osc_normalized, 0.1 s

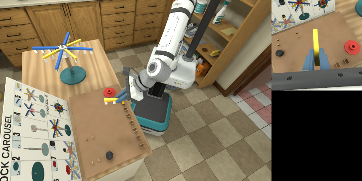R 562 -178 1072, 25 -59 -77, -92 -38 0, 11. Base. Camera 892 -51 1605, -60 -10 -80, -28 96 9

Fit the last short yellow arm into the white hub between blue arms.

[-0.070, -0.110, 0.073, -0.001, 0.000, -0.079, 1.00, 0.000, 0.000, 0.000]
